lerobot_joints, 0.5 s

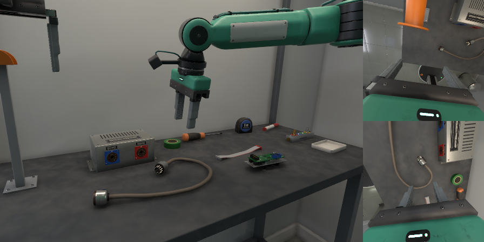R joints 89 22 -95 89 79 -80 -24, 652 -51 152, 18 0 -98, 98 4 18, 51. L joints 98 52 -87 99 96 -98 48, 596 295 286, 0 0 -100, 0 -100 0, 110. Torso joints 693. Camera 149 242 290, 85 -48 -24, -49 -87 2
{"right_j1.pos": 88.9, "right_j2.pos": 22.5, "right_j3.pos": -94.8, "right_j4.pos": 89.4, "right_j5.pos": 79.3, "right_j6.pos": -80.4, "right_j7.pos": -24.2, "right_grip.pos": 47, "left_j1.pos": 98.4, "left_j2.pos": 51.8, "left_j3.pos": -87.4, "left_j4.pos": 99.0, "left_j5.pos": 96.5, "left_j6.pos": -98.1, "left_j7.pos": 47.8, "left_grip.pos": 100, "t1.pos": 693.0}

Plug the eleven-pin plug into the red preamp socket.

{"right_j1.pos": 84.8, "right_j2.pos": 18.9, "right_j3.pos": -97.3, "right_j4.pos": 85.1, "right_j5.pos": 76.0, "right_j6.pos": -71.3, "right_j7.pos": -45.2, "right_grip.pos": 47, "left_j1.pos": 98.3, "left_j2.pos": 51.9, "left_j3.pos": -87.5, "left_j4.pos": 99.0, "left_j5.pos": 96.4, "left_j6.pos": -98.0, "left_j7.pos": 47.8, "left_grip.pos": 100, "t1.pos": 694.0}
